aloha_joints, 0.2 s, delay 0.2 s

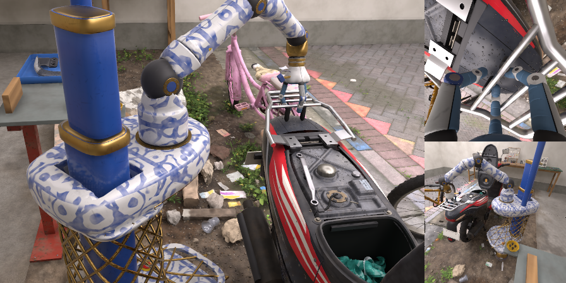R joints 16 52 14 74 -27 66 -46, 588 -133 84, -15 -21 -97, 58 77 -26, 33, tips 0 -24 147, 21 14 146, -20 13 146. Torso joints 477. Base. Camera -672 -775 705, 68 55 -49, 64 -76 3
[0.285, 0.904, 0.246, 1.286, -0.467, 1.145, -0.807, 0.23, 0.000, -0.024, 0.147, 0.021, 0.014, 0.146, -0.020, 0.013, 0.146, 0.477, 0.000, 0.000, 0.000]

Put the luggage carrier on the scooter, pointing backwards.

[0.285, 0.899, 0.247, 1.284, -0.465, 1.153, -0.810, 0.29, 0.000, -0.025, 0.147, 0.027, 0.014, 0.147, -0.027, 0.014, 0.147, 0.477, 0.000, 0.000, 0.000]
